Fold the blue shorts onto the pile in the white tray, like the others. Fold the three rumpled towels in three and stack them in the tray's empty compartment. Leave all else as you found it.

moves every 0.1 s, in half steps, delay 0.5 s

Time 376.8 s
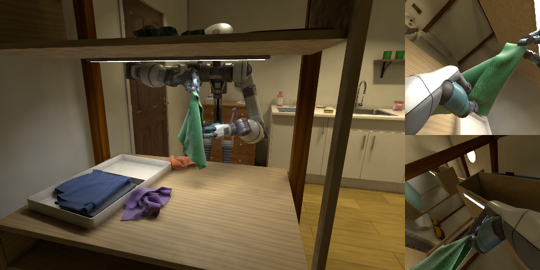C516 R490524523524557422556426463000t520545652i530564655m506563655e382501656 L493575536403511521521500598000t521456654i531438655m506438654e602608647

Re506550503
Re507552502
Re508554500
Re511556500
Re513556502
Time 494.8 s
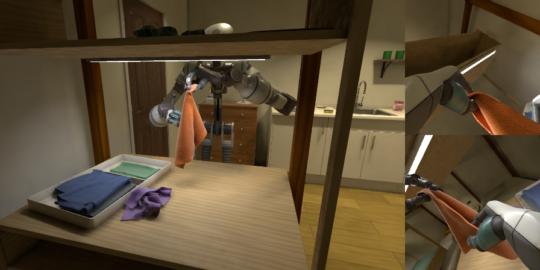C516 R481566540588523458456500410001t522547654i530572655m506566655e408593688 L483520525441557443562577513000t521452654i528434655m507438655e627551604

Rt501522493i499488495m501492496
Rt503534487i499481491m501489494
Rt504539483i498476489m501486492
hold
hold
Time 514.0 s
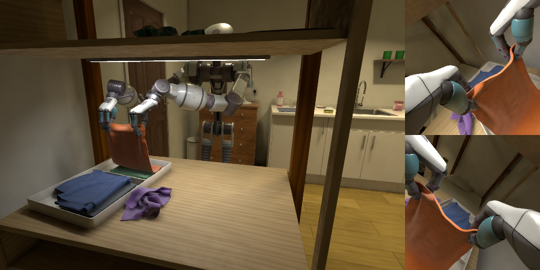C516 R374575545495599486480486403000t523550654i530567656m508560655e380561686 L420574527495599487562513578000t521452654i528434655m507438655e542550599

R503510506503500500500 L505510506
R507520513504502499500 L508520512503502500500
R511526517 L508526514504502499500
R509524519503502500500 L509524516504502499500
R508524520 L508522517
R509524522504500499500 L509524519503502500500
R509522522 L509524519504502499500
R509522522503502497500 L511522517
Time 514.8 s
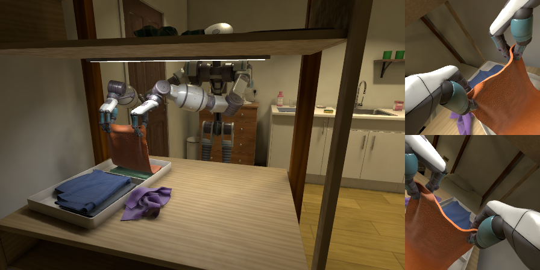C516 R375578547495599488479488403000t524550654i530567656m508560655e380562688 L421577529495599488562512577000t521452654i528434655m507438655e544553599

R509522522 L510522520501502499500
R509522522503502500500 L510522520501502499500
R510522523503500500500 L509520522504500499500
R510520523503500500500e492500521 L510518523504500499500
R509522524504500499500 L512522525
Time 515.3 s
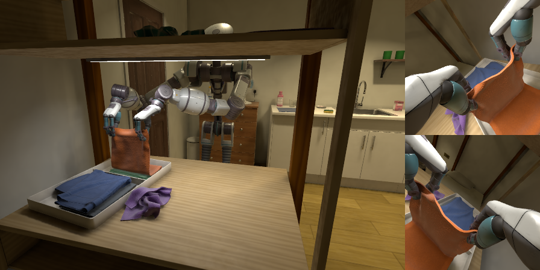C516 R377584552496599491479490403000t524550654i530567656m508560655e380564693 L423583534496599491563510577000t521452654i528434655m507438655e547558601

R509520524 L510520523501500499500
R510518523 L510518520503500497500
R510520523504500499500 L510518523504500499500
R509520524 L512522525504500499500e515512505
R509520524504500499500 L510522523504500499500e514510503
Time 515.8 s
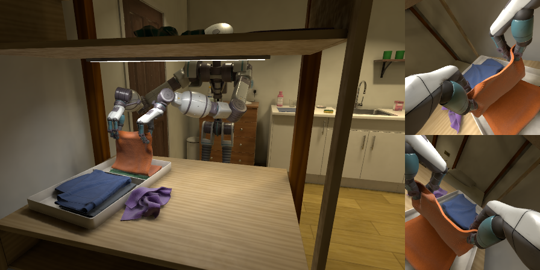C516 R380590558496600493478492403000t524550654i530567656m508560655e378566698 L426589540497600493564508576000t521452654i528434655m507438655e551563602

R509520524 L509518522
R508522523504500499500 L510522523504500499500
R509524522504500499500 L510522523504500499500
R509522522504500499500 L509520522504500499500
R509522522506500497500 L509522522506500497500
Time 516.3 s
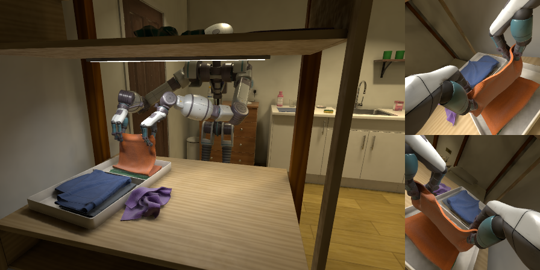C516 R382595564497600495478495403000t524550654i530567656m508560655e378567703 L428594545498600495564505577000t521452654i528434655m507438655e554566604

R508524520506500497500 L509524522506500497500
R504526513506500497500 L507526513506500497500
R501530504509500498500 L503530503507500496500
R499532496510500496500 L499530496510502496500
R495532491510500496500 L495532491510502496500
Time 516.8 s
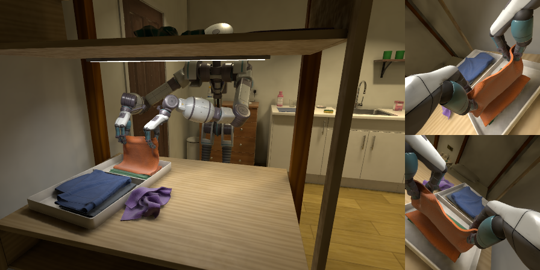C516 R385600570498600498477498403000t524550654i530567656m508560655e377568708 L431599551499600498564503577000t521452654i528434655m507438655e557570605

R493530487510500496500 L495532486510500496500
R492524483509498498500 L494526481509500495500
R491522478507500496500 L492520480507500496500
R491522476506500497500 L491520476506500497500
R490520474506500497500 L491522473507500499500
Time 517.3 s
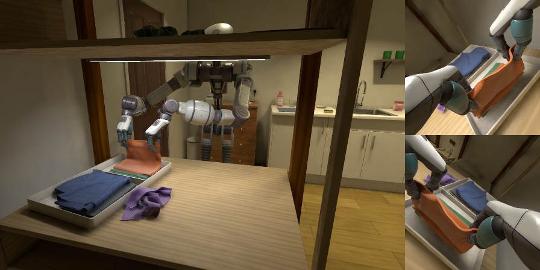C516 R386608573502600505477505403000t524550654i530567656m508560655e379570707 L432607554502600505564495576000t521452654i528434655m507438655e555572607

R488518473507500499500 L488518473504500499500
R488516473 L490516474504500499500
R488518473504500499500 L490518474504500499500e473478495
R490518474506500497500 L490520474506500497500e475468488
R488520475506500497500 L490520474506500497500e475460485
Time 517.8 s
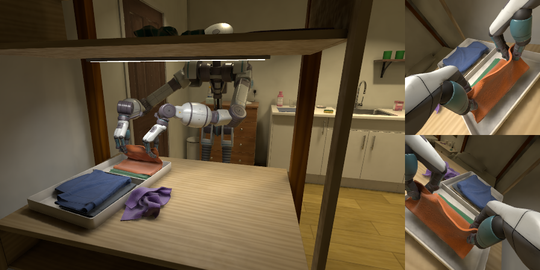C516 R384614568505599512478512403000t524550654i530567656m508560655e381571700 L430613550505599512564488576000t521452654i528434655m507438655e550570607

R490524477507500499500 L491522476507500499500e474460486
R490524477507500499500 L491522478507500499500e471460489
R491522478507500499500 L491524478507500496500e465460491
R494524481509500498500 L492524480507500496500e461464496
R493514487 L493516487e475478499
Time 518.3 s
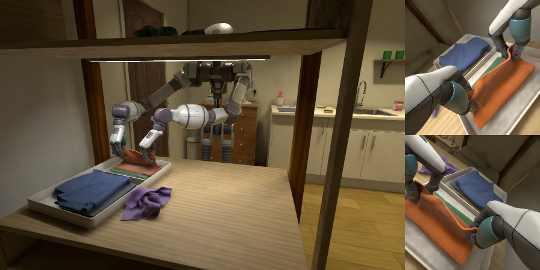C516 R381619561507598517478518404000t524550654i530567656m508560655e385571691 L427618543507598517564482575000t521452654i528434655m507438655e543565606

L498500491e493488501
hold
hold
R501502501
hold
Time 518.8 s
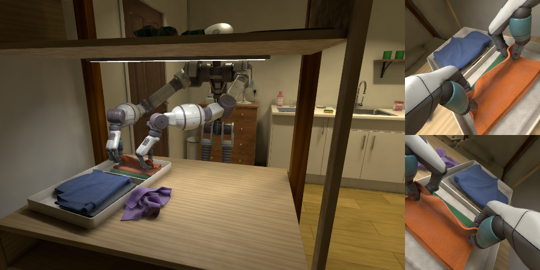C516 R379626556509597524478526406000t524550654i530567656m508560655e389570681 L425625538510597524563475573000t521452654i528434655m507438655e533554604

R499502499
R497502500
L501500499
R500500500
hold
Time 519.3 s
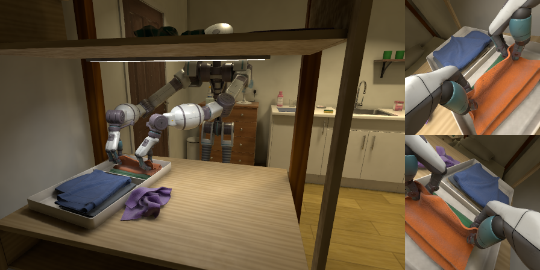C516 R379626556509597524478526406000t524550654i530567656m508560655e390570680 L425625537510597524563475573000t521452654i528434655m507438655e532553604

L500500500
hold
hold
hold
hold
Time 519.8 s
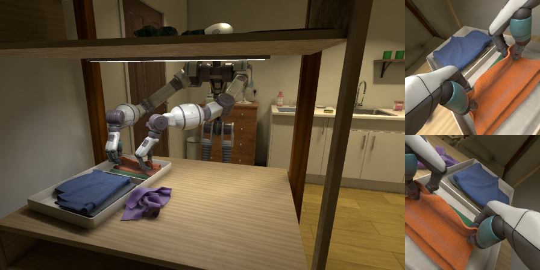C516 R379626555509597524478526406000t524550654i530567656m508560655e390570679 L425625537510597524563475573000t521452654i528434655m507438655e532553604

Rt501530487i499479491m499493495 Lt504468486i501520491m499509494
Rt499510494i499495496m498506498 Lt502488495i502504497m498496498
Rt497487499i498516500m499516500 Lt500511499i502484501m499478502
Rt496478500i496519500m500521501 Lt500520500i501481500m500475502
Rt498476500i498519499m500519500 Lt500523500i500480499m501480499
Rt500487500i499509499m500514500 Lt500513500i500491499m500493498
Rt500497500i500502499m500507500 Lt500503500i500498500m500499499
Rm500502501
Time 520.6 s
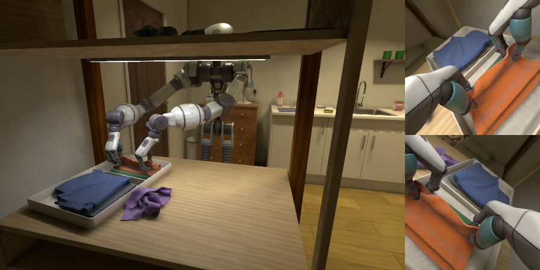C516 R379626555509597524478526406000t524550653i533569655m506563653e390570679 L425625537510597524563475573000t522451653i529432655m505435654e532553604

Ri500499500
hold
hold
hold
hold
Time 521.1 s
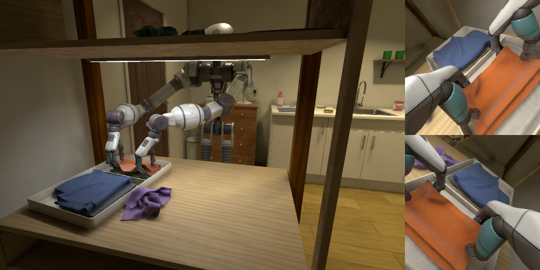C516 R379626555509597524478526406038t521529653i530588654m506587654e390570679 L425625537510597524563475573038t521471653i530413655m506413655e532553604

R500498500
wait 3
L500500503
R500498500 L500498500
R499488496496500501500 L497488494497498503500e510490491
R496478490491500502500 L495476488491498505500e518478481
R493472487487498504500 L493468487488500505500e521472478
R495470488487498504500 L495468488488500505500e521472478
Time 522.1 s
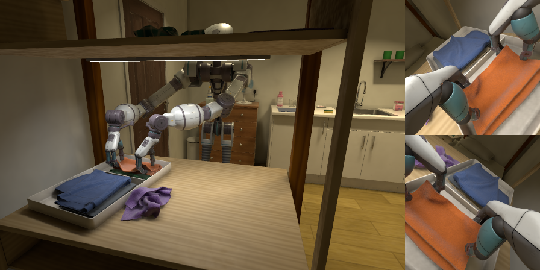C516 R379626555509597524478526406038t521529653i530587654m506587655e390570679 L425625537510597524563475573038t521471653i530413655m506413655e532553604

R496464496486500505500 L499462493487500507500e535480476
R499452501484502506500 L504452496484500506500e551488475
R498444507481502506500 L510444496483502508500e555490477
R500444511481502506500 L513444502483502508500
R502440514484500506500 L521442505484500506500
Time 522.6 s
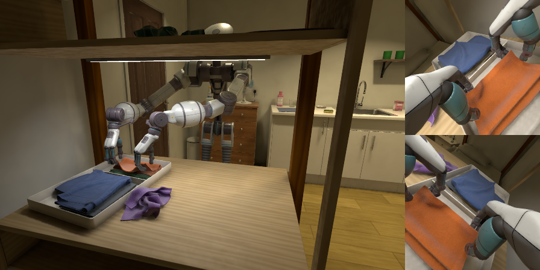C516 R378621553507598517479518404038t521529653i530587654m506587655e389569681 L423619534507598517563483575038t521471653i530413655m506413655e536548600

R508440517487500507500 L529438508486498505500
R515438522488502505500 L541436509488498505500
R519434526491502502500 L551432511491496505500e573480479
R519430529491502502500 L556430514493496504500e570484484
R519434526491502502500 L550434513494496503500e560494491
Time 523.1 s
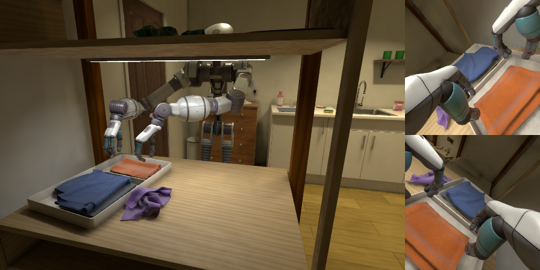C516 R377607554501600502477502403038t521529653i530587654m506587655e383569691 L426605534501600502565498576038t521471653i530413655m506413655e550545594

R512460519 L531460510
R504488507 L511488503
hold
hold
hold
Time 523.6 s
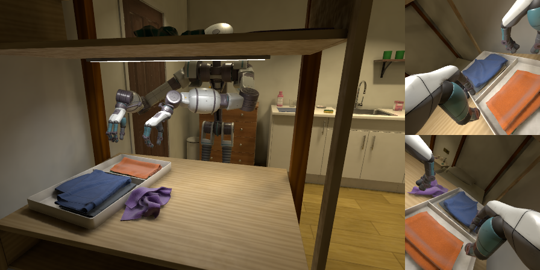C516 R381589560497600492475491403038t521529653i530587654m506587655e379566699 L438588536496600492562509578038t521471653i530413655m506413655e569542590

hold
hold
R501498501 L501500501
hold
hold
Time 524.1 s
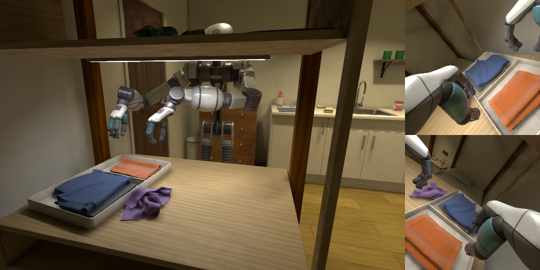C516 R382588560497600492475491403038t521529653i530587654m506587655e378566700 L439586537497600492562508578038t521471653i530413655m506413655e570542590

hold
hold
L509512483497490503500t500498500i500502500m500501500
L517528465494478503500t500495499i500504499m500502499
L520538457493472504500t500499500i500501500m500502500
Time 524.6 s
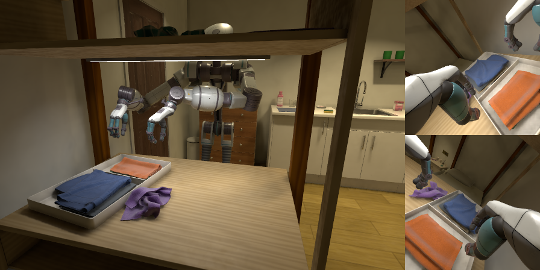C516 R382587561497600492475491403038t521529653i530587654m506587655e378566700 L440586537497600492562508578038t521471653i530413655m506413655e570542590

L517534457493470504500
L519534458493470504500
L519536458493472504500
L519536458493472504500
L517536460493472504500
L517538460491472502500e478514509
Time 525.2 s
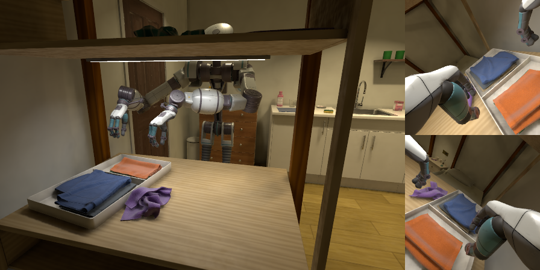C516 R382587561497600492475491403038t521529653i530587654m506587655e378566700 L443591531496599489551512585032t522468653i529416654m506414654e570545591

L517540457491470502500e474512510
L516548455490470501500e466516513
L515556457489472500500
R500502500 L515560454489472500500
L512556454489472500500
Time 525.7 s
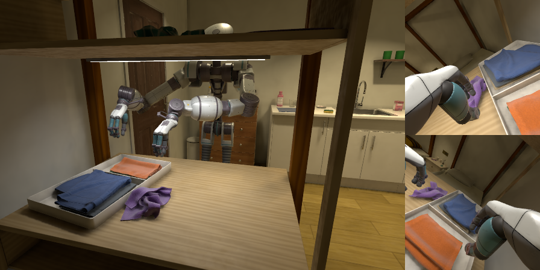C516 R382587561497600492475491403038t521529653i530587654m506587655e378566700 L448601519496598482525518595034t521469653i529415655m506415655e566552594

L515556454490472498500
L513554458492474500500
L508534473493484501500
hold
hold
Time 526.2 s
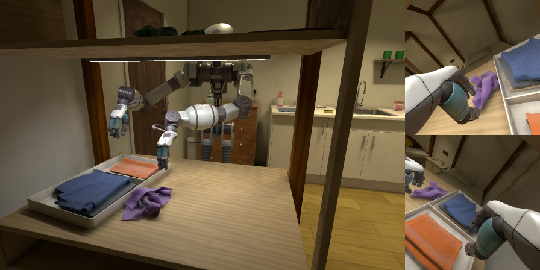C516 R382587561497600492475491403038t521529653i530587654m506587655e378566700 L452613508500597475502525597034t521469653i529415655m506415655e557556597

L503500500499500499500
hold
L499512499
L497520497
L500526497
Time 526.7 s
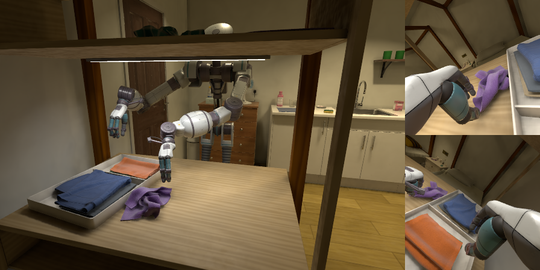C516 R382587561497600492475491403038t521529653i530587654m506587655e378566700 L455623499505595469485531594034t521469653i529415655m506415655e546558601

L500526497500498500500
L500526497e484500506
L500526500e486498505
L501526499e487498504
L500524497e487500504
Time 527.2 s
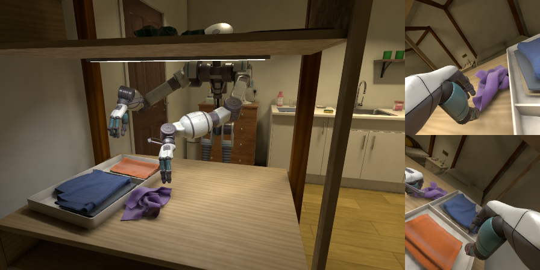C516 R382587561497600492475491403038t521529653i530587654m506587655e378566700 L455625498505595469485531594034t521469653i529415655m506415655e544559602

L501516499e491500502
Le497500500
L500498500500500500500
hold
L499502501
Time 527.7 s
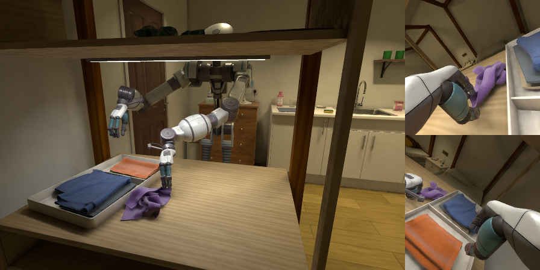C516 R382587561497600492475491403038t521529653i530587654m506587655e378566700 L455632498506595469484531594034t521469653i529415655m506415655e540559604

hold
hold
hold
L500502497t500499500i500503500m500502500
L500502494t500496500i500506500m500505500
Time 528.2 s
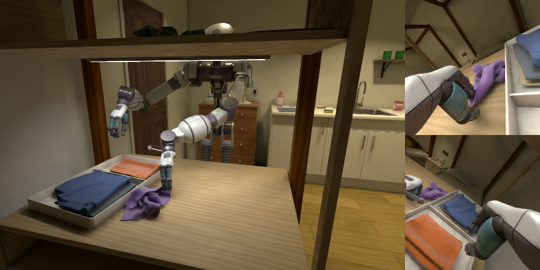C516 R382587561497600492475491403038t521529653i530587654m506587655e378566700 L455634498506595469484531594034t521469653i529415655m506415655e539559604

L502502493i500506500m500505500
L502502493t500496500i500506500m500505500
L502502493t500496500i500506500m500505500
L502500493t500496500i500506500m500505500
L502500493t500496500i500506500m500505500
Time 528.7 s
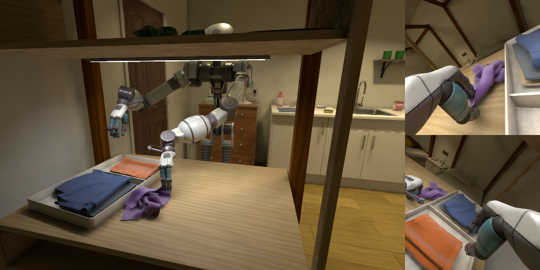C516 R382587561497600492475491403038t521529653i530587654m506587655e378566700 L455634497506595469484531594032t521469653i529416655m506416655e539559604

L500502494t500496500i500506500m500505500
L500502494t500496500i500507500m500505500
L500502494t500496500i500507500m500506500
L500502492t500496500i500507499m500506500
Lt500496500i500507499m500506500
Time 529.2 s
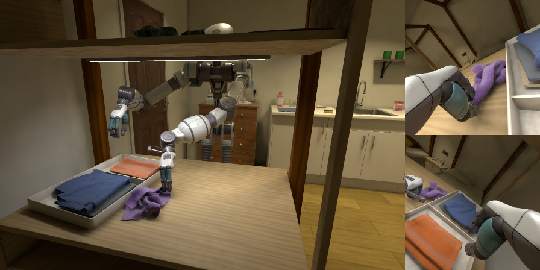C516 R382587561497600492475491403038t521529653i530587654m506587655e378566700 L455634495506595469484531594015t522462653i529427655m506425655e537558605

L502500496t499495500m500506500
Lt499494500m500506500
Lt500492498i500507498m500503499
Lt502479493i499516494m501507496
Lt503467487i498524490m501511494
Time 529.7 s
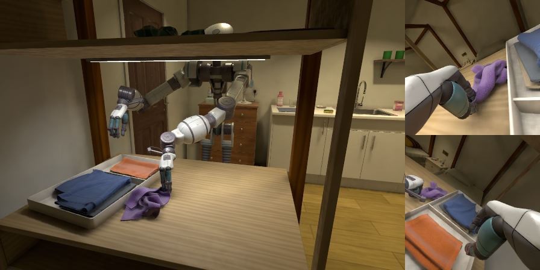C516 R382587561497600492475491403038t521529653i530587654m506587655e378566700 L455635494506595469484531594003t522457653i529435655m506433655e535558605

Lt504464485i498525489m501511494
hold
hold
hold
hold
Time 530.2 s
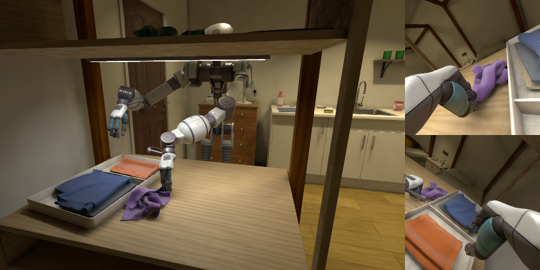C516 R382587561497600492475491403038t521529653i530587654m506587655e378566700 L456635493506595469484531594000t521456654i530437655m506440654e535558605

L497502500
hold
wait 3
L503482503
L505464506e539488475
L507454507e545482472
